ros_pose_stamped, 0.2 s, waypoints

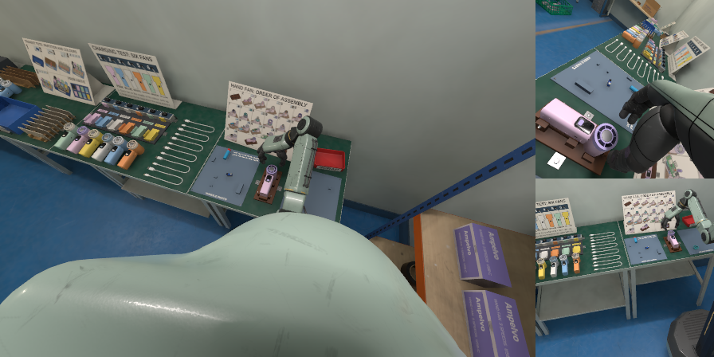R 585 166 916, 0 0 -100, 0 100 0, 61, tips 20 16 149, 31 96 150, 8 96 150, -13 49 80. Base. Head 19 60. Camera 94 22 1649, 47 16 -87, 32 -95 0
pose: {position: {x: 0.5850, y: 0.1655, z: 0.9161}, orientation: {x: 0.002, y: -1.000, z: -0.001, w: 0.002}}
gripper: {position: 0.0609}
thumb: {thumb_x: 0.0197, thumb_y: 0.0159, thumb_z: 0.1488}
index: {index_x: 0.0308, index_y: 0.0957, index_z: 0.1501}
middle: {middle_x: 0.0081, middle_y: 0.0960, middle_z: 0.1499}
ring: {ring_x: -0.0132, ring_y: 0.0486, ring_z: 0.0799}
base: {forward: 0.0000, left: 0.0000, turn_left: 0.000}
head: {pan: 0.327, tilt: 1.047}

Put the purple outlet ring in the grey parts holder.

pose: {position: {x: 0.5856, y: 0.1652, z: 0.9161}, orientation: {x: 0.006, y: -1.000, z: 0.001, w: 0.001}}
gripper: {position: 0.0610}
thumb: {thumb_x: 0.0198, thumb_y: 0.0157, thumb_z: 0.1488}
index: {index_x: 0.0307, index_y: 0.0955, index_z: 0.1501}
ring: {ring_x: -0.0132, ring_y: 0.0486, ring_z: 0.0792}
head: {pan: 0.324, tilt: 1.047}
